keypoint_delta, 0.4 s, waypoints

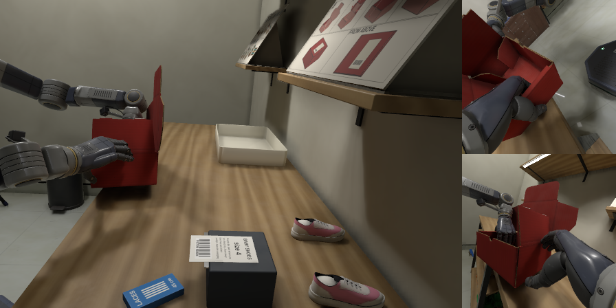R -290 285 723, 6 72 70, 55 -60 58, 83, tips 15 0 125, 16 102 123, 4 94 125, -12 93 122, -27 95 107. L -329 375 941, 1 100 -3, 0 3 100, 2, tips 19 -40 124, 20 -59 124, 4 -55 123, -12 -51 119, -27 -56 108. Base. Camera 1193, 3 30 95, 100 -9 0

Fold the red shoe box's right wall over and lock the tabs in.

R503504526492508463461534486t500499500i509484504m500499500r500500500l500500500 L500509497498501498498501507t502458474i500523490m501506497r500500500l500500500 B501501501
